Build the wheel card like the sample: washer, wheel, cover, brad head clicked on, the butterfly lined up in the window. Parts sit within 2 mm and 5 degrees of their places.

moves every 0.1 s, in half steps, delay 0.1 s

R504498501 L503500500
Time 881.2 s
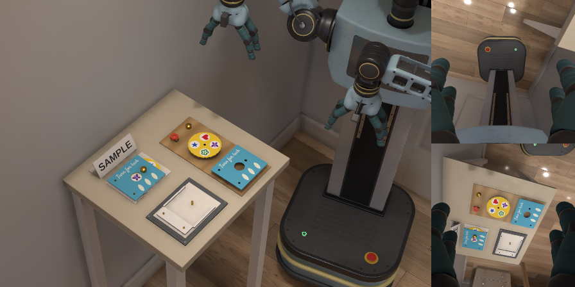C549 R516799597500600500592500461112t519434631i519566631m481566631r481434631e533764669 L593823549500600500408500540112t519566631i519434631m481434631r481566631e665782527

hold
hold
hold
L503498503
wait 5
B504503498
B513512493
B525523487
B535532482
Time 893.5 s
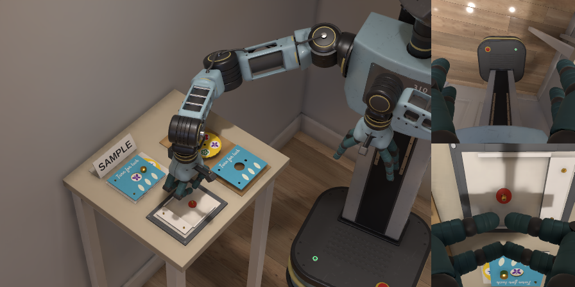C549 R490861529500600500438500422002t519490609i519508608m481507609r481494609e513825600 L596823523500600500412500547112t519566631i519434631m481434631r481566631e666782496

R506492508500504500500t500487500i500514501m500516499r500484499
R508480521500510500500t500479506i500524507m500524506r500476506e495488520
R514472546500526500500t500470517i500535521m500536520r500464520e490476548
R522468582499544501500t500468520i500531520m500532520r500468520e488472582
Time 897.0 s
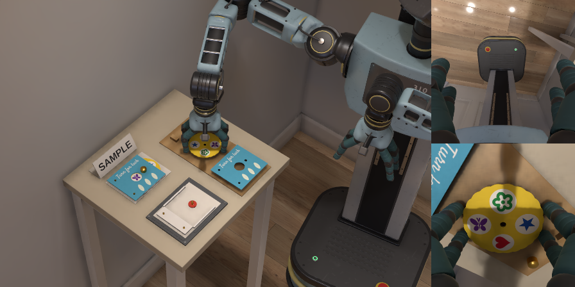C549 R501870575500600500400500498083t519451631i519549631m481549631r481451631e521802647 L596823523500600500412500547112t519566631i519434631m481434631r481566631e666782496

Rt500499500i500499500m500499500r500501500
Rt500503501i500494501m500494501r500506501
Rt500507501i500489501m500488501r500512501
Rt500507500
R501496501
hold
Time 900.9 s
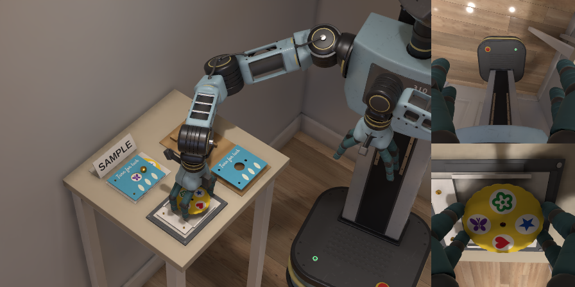C549 R493868526498600497563503578080t519452631i519548631m481548631r481452631e513829600 L596823523500600500412500547112t519566631i519434631m481434631r481566631e666782496

hold
R503504503
hold
hold
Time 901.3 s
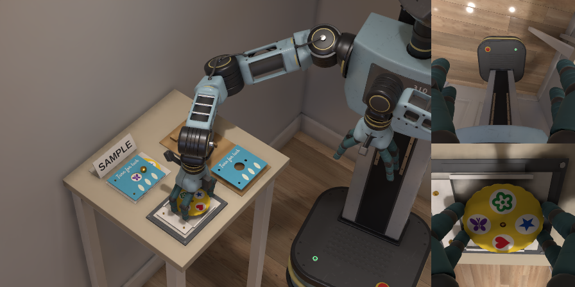C549 R493869526498600497563503578080t519452631i519548631m481548631r481452631e513829600 L596823523500600500412500547112t519566631i519434631m481434631r481566631e666782496

hold
R503496500t500505500i500493500m500492500r500508500
Rt500502500i500498500m500497500r500503500
R503494500t500499500i500501500m500501500r500499500
R501492501t500497500i500503500m500503500r500497500
R501488501t500496500i500503500m500503500r500496500
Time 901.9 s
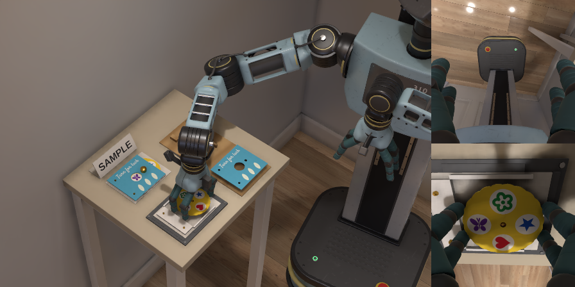C549 R493869526498600497563503578083t519451631i519550631m481550631r481450631e513829600 L596823523500600500412500547112t519566631i519434631m481434631r481566631e666782496

R501484501m500503500
R504476501
R504470501i500501500
R504464501i500501500
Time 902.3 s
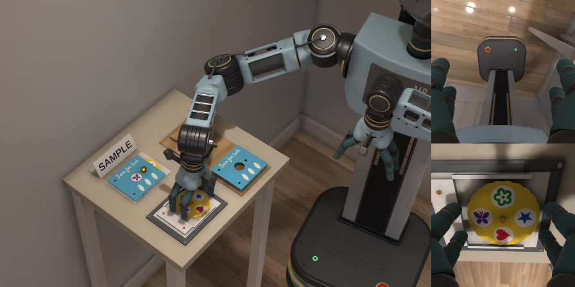C549 R493866526498600498563503578088t519447631i519552631m481552631r481447631e513828600 L596823523500600500412500547112t519566631i519434631m481434631r481566631e666782496

R503464500m500501500
R501472501i500501500
hold
hold
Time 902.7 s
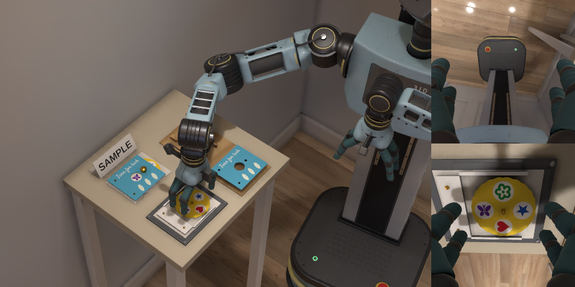C549 R493862526498600497563503578089t519447631i519553631m481553631r481447631e513827599 L596823523500600500412500547112t519566631i519434631m481434631r481566631e666782496

hold
R504498501
hold
R506496503500498500500t500494500i500506500m500506500r500494500
R512488508500486500500t500489500i500511500m500511500r500489500
R522478521500470500500
